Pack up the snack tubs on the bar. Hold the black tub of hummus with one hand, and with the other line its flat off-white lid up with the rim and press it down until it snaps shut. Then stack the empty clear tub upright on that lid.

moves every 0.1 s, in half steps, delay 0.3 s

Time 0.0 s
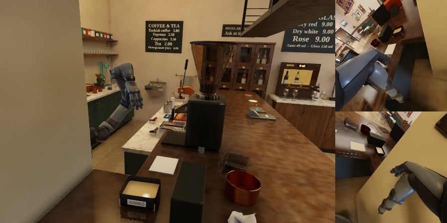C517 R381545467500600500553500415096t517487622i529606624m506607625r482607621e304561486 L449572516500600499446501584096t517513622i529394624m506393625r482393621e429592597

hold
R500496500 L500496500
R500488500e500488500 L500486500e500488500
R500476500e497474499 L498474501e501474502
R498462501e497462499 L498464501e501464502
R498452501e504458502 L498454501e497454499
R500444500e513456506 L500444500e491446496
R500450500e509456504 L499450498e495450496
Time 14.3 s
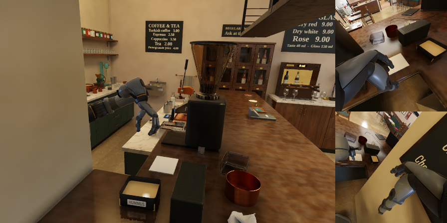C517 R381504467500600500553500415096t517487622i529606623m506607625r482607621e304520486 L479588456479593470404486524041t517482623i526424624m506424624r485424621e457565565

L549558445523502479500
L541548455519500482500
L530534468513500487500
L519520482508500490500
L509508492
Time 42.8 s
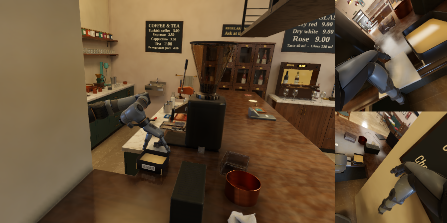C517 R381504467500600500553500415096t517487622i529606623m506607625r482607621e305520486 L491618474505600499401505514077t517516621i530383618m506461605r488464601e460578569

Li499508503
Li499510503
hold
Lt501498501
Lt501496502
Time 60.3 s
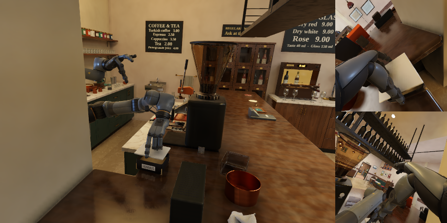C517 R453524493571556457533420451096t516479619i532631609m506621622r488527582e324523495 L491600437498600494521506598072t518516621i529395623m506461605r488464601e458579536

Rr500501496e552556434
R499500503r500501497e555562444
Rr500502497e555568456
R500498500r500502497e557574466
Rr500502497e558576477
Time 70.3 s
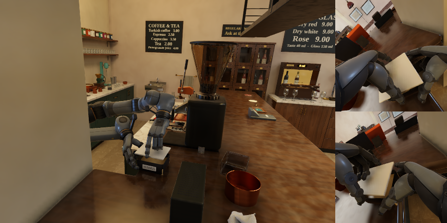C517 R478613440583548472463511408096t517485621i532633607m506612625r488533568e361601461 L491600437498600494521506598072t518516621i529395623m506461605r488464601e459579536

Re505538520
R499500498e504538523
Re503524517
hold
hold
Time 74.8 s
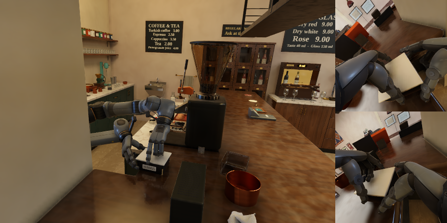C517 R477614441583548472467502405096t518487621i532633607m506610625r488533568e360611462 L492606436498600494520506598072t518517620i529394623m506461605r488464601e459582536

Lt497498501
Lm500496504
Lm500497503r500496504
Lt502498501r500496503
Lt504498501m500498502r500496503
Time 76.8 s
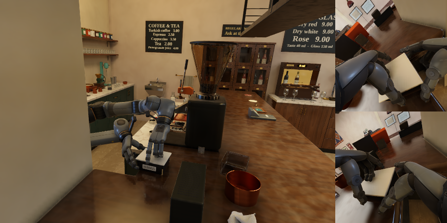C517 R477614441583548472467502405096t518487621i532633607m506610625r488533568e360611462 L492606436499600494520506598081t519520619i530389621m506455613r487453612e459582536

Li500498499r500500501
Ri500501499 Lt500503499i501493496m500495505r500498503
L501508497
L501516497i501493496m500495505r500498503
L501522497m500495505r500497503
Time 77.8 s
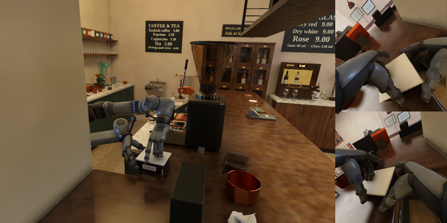C517 R477614441583548472468502405096t518487621i532632608m506610625r488533568e360611462 L492606436500600493520507598086t519519620i531379615m506455614r487453615e459582537

Lr499489505
Lm500490506r499489505
Lm500491506
Lm500493506r499491505
L501536495m500495505r499492504
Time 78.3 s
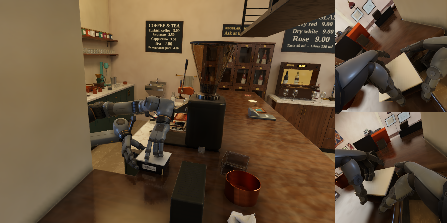C517 R477614441584547472468502405096t517488622i532633608m506611625r488533568e360611462 L492606436501600492519508598086t519519620i531379615m506453614r487451615e460583537

L501540495m500496504r499493504
L501542495m500497504r500494504
L501544497m500498504r500495504
L501546497m500499504r500496504
L502546499m500498504
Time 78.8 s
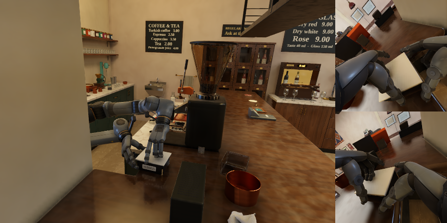C517 R477614441584547472468502405096t517488622i532633608m506611625r488533568e360611462 L492606436501600492519508598086t519519620i531379615m506454613r487452613e460583537

L503548501m500496505r500494505
L503548501t500499500m500494506r499491505
L503550501t500498500m500492506r499489506
R504502495 Lt500495501m500490507
L503550501t500493502r499489506
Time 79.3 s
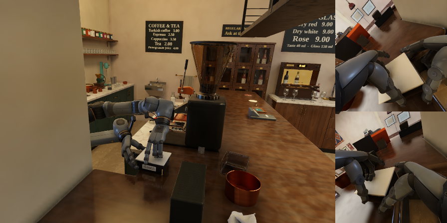C517 R476614441584547472468502405096t517488622i532633607m506610626r488533568e360611462 L492606435501600492520508598086t519520619i531379615m506457611r487455612e460583537

Lm500491507
R505502497 L502552499
hold
hold
L503542498
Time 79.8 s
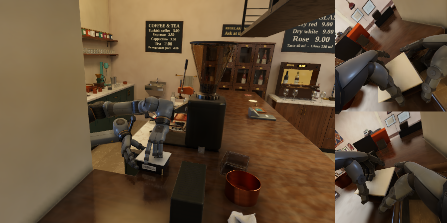C517 R476614441584547472468502405096t517488622i532633607m506610626r488533568e360611462 L492607436501600492520508598085t518518618i531379615m506454610r487452611e460583537

L503534498
L502524496
L502516496
L497514499t501497501m500503502r500503501
L491514505t502497501m500505500r501506500
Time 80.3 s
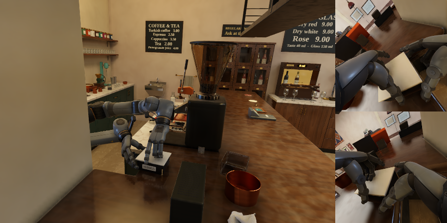C517 R476614441584547472468502405096t517488622i532633607m506610626r488533568e360611462 L492606436501600493520507598084t518517619i531379615m506453611r487451612e460583537

L486514508t502497502m500506500
L487514513t502496502m500505500r500505500
Ri500502498 Lm500500503r500499503
Ri500504496 L498512504t502497501m500494506r500493505
hold
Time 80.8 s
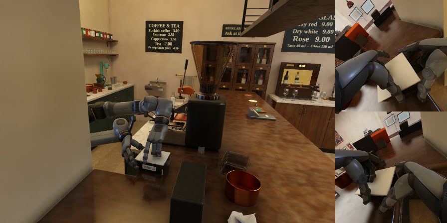C517 R477614441583548472468502405096t517487621i532633607m506610626r488533568e360611462 L490606437500600494520506598079t519515620i531379615m506459611r488457612e460583539

hold
L503512501502502503500m500490507r499489506
Ri500501499 L505510501502504503500m500489507r499489506
L508510502501504502500m500489507r499489506
L509512504m500489507r499489505
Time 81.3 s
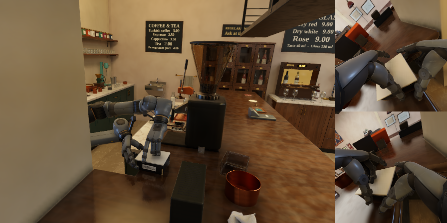C517 R477614441583547472467502405096t517488621i532635606m506610625r488533568e360611462 L489606439500600493520506598076t521511622i531379615m506459613r488456613e461583541

L509514504m500490506r499490505
L507514500m500492505
Lm500496504r500495503
Lm500500503r500499502
Lm500503501r500502501
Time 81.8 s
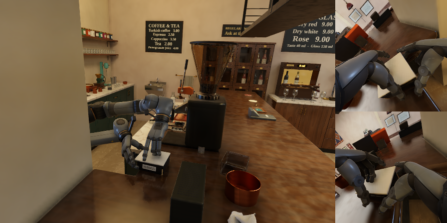C517 R477614441583547472467502405096t517488621i532635606m506610626r488533568e360611462 L490605440499600493522507597080t521510623i531379615m506450618r487446618e461583541

L505514497m500504501r500504501
L507512500m500504501r500504501
L508510505m500502502r500502501
L507508508m500497504r500496503
L508508509m500491505r499490504
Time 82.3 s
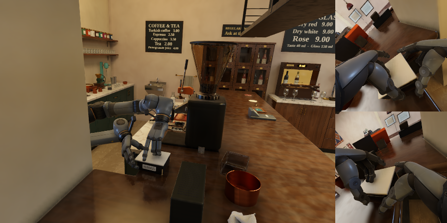C517 R477614441583547472467502405096t517487621i532634606m506610626r488533568e360611462 L490605439499600493522507597078t521511622i531379615m506454618r487450618e460583540

L508510509m500491504r499490503
Lm500492502
L505510501m500493501r499493500
L506510499m500495500r500496500
Lm500497500r500499499
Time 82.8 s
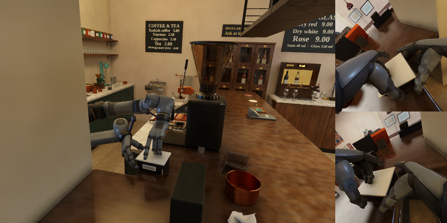C517 R477614441583547472467502405096t517487621i532634606m506609626r488533568e360611462 L491604441499600493522507597080t521511622i531379615m506451620r487446620e461582541

L502508499501502502500m500501500r500503499
Lm500505500r501507499
Lm500506500r501506500
Lm500506500r501506500
L501506502m500505500r500504500
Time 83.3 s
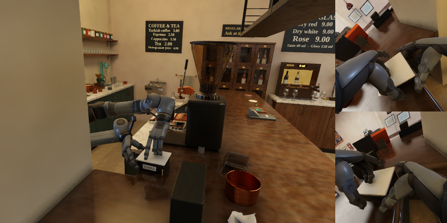C517 R477614441583548472467502405096t517487621i532634606m506609626r488533568e360611462 L492604441499600493523507597081t521511622i531379615m506448619r487444619e461583541

L502506503501502502500m500502501r500500502
L501506506501504502500m500497503r500495503
L501506506m500491504r499490504
Lm500493501r499492502
Lm500494500r499493500
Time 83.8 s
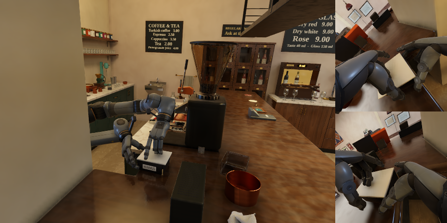C517 R477614441583548472467502405096t517487621i532634606m506609626r488533568e360611462 L492604442498600494524507597077t521511622i531379615m506456618r487452619e461583541

Lm500494500r499494500
Lr499494500
L499506498500502500500r500495501
R502502499 L499506498500504500500m500500503r500498502
L499506498501506502500m500505501r500504501
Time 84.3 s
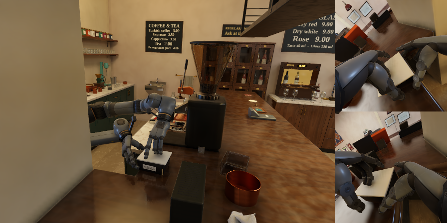C517 R477614441583548472467502405096t517487621i532634606m506609626r488533568e360611462 L492604443498600494524507597081t521511622i531379615m506449618r487446618e461583542

L497504499501508502500m500506500r501506500
L497506499503508501500m500506500r501506500
Lm500504500r500505500
Lm500500502r500502501
Lm500495502r500498502
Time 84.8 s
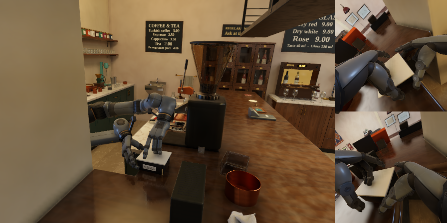C517 R477614441583548472467502405096t517487621i532634606m506609626r488533568e360611462 L491604442498600494529507596079t521511622i531379615m506453619r487448619e461583541

Lm500493501r499492502
Lr499493501
L502512499m500494500r499494500
L501518497m500494501r499494500
L501522497m500494502r499492501
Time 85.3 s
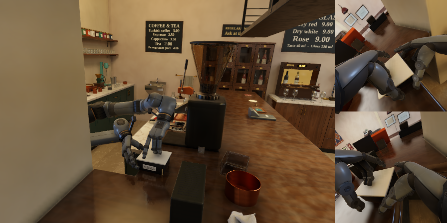C517 R477614441583548472467502405096t517487621i532634606m506609626r488533568e360611462 L491604443498600494530506595079t521511622i531379615m506452619r487450619e460583540

L502526499501500502500m500494505r499491504
L501530497m500498503r500494504
L501534497m500501502r500498503
L501540497m500504501r500500502
L502542499m500505500r500501502
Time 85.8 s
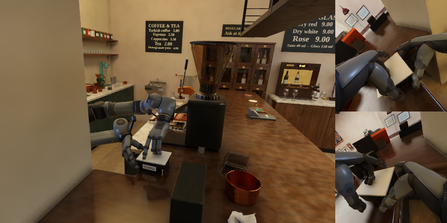C517 R477614441583548472467502405096t517487621i532634606m506610626r488533568e360611462 L491605443499600493530507595080t521511622i531379615m506450616r487448616e461583541

L504544502
L505544504m500499503r500496503
R505502497 L506546506m500494505r499492505
L508548505506500506500m500489507r499489506
R506504499 L509548507r499489506
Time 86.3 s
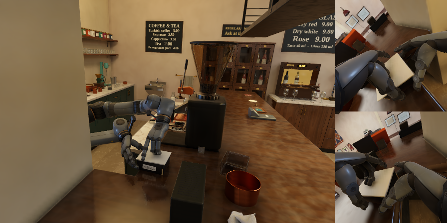C517 R476614441584547472468502405096t517487621i532634606m506608626r488533568e360611462 L490606441500600492530508595076t521511622i531379615m506458613r487455614e461584541

Lr499489506
Ri500499500 L508550502m500489507r499489506
Rt501503501 L507552500
Lr499490505
Ri500503497 Lm500490507r499491505
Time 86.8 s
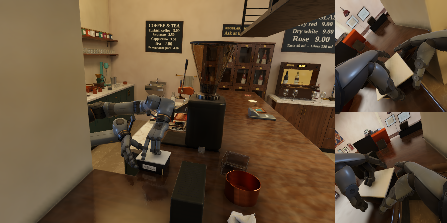C517 R476614441584547472468502405096t516488622i532634606m506609626r488533568e360611462 L490606442501600491530508595077t521511622i531379615m506456612r487452613e461584542

R510504497t501502501 Lm500491506r499493505
Rm500493501 Lm500493506r500495504
Lm500494505r500498503
R508504498 L507546500m500496505r500500503
L507538500m500497504r500502502
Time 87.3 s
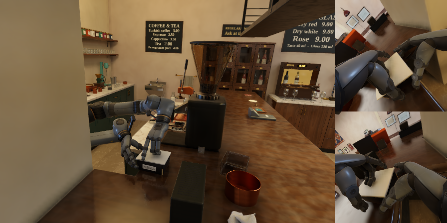C517 R476614441584547472468502405096t516488622i532631609m506609626r488533568e360611462 L490606442501600491530508595078t521511622i531379615m506455611r487451612e461585542

L508524502m500497504r500503501
L510502501m500496505
L510478501m500495505r500501502
L509454499m500495505r500498503
Rm500494501 L502442499i500501501m500498504r500496504
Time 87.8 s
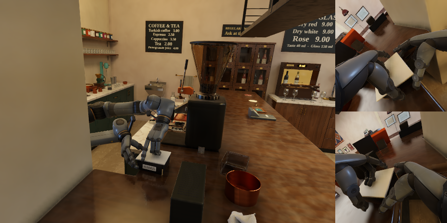C517 R476614441584547472468502405096t516488622i532631608m506608626r488533568e360611462 L490606442500600493531507595077t521511622i531379615m506457610r487455611e461584541

Rm500492501 L496452498r500495504
Rm500491501 L497468499i500502502m500500503r500495504
Rt500504501 L499486498i500501501m500499503r500495504
R502502499m500492501
Rt500506502 Lm500500501
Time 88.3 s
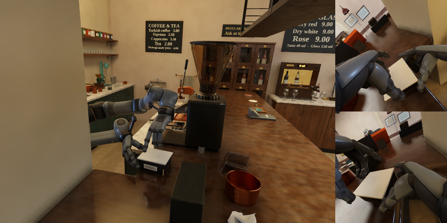C517 R477614441583548472468502405096t517488622i532631608m506605626r488533568e360611463 L491596442498600494530506595079t521511622i531379616m506452617r487451616e459580536

hold
Rt499490496i501504496m500508499
Rt498487494m500513497
Rt498486494
Rt499492496i501504496m500513496
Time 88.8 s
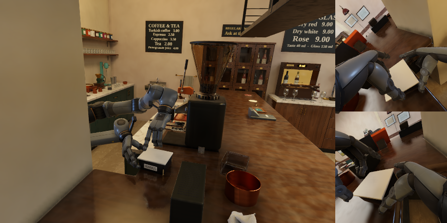C517 R477614441583548472467502405096t517487621i532632608m506603627r488533568e360611463 L491595442497600494530506595079t521511622i531380617m506451620r487447619e458580535

Rt500496498m500512495
Rt500498499m500512495
R498500501i501504496m500511495
L500500500
Rm500506498
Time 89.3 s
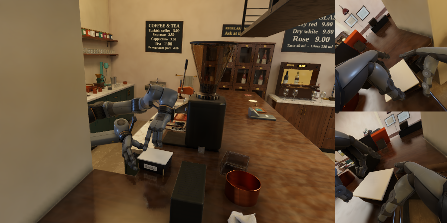C517 R477614441583548472467502406096t515472615i532633607m506622621r488533568e360611463 L491595441497600494530506595079t521511622i531380617m506451620r487447619e458580535

Ri500504496m500504498
Rm500503499
Ri500504496
Ri500504496
hold
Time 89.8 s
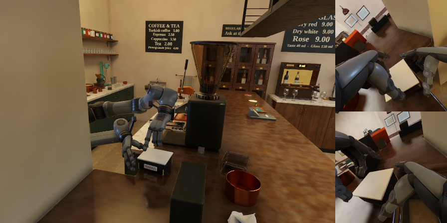C517 R477614441583548472467502405096t515473615i532635605m506634617r488533568e360611462 L491595441497600494530506595079t521511622i531380617m506451620r487447619e458580535

Ri500504496 Le497484507
Ri500504496 Le494472510
hold
Le494476506
L503500501500498500500t497493503i498517508m500477505r498479502
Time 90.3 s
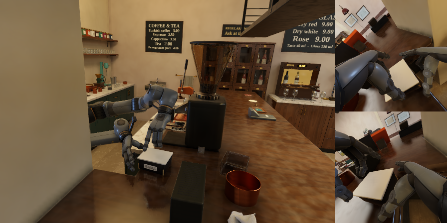C517 R477614441583548472467502405096t515473615i533639601m506635616r488533568e360611462 L491595441497600494530506595079t521511622i531380617m506451620r487447619e458578536

R500500500 L510498501501494497500t495483502i498523508m500473505r498477501
L517500497500490496500t496482502i498523507r498480501
L527498495496484493500t498489500
L540496493497478490500t500493499i499508499
L550496491497472488500t500491499i499507499
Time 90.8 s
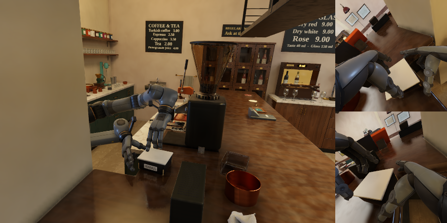C517 R477614441583548472467502406096t515473615i533641599m506635616r488533568e360611462 L493595441499600494528506596070t518501624i529398625m506430624r485429621e457573537

L557496489496468486500t500490500i499509500
L558496488494466485500t500495500i499510500
L558496488494466485500t500496500i499510500
L558496488495466484500t500497500i499509500
L559496490496466486500t500494499i500499499m500501499
